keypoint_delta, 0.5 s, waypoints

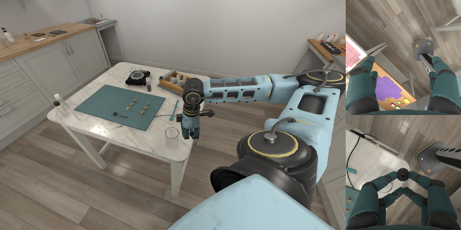R 66 478 356, 1 100 0, 15 0 -99, 19, tips 18 -18 130, 19 17 131, -19 6 127, -19 -5 127. L -481 178 -109, 0 100 0, 85 0 53, 112, tips 19 66 131, 19 -66 131, -19 -66 131, -19 66 131. Base. Head -43 46. Camera 654, 0 71 70, 100 0 0

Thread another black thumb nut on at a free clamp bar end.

R500500501502501485497501515t500517493i500469483m500484491r500516491 L500500501500500500500500500 B471498507
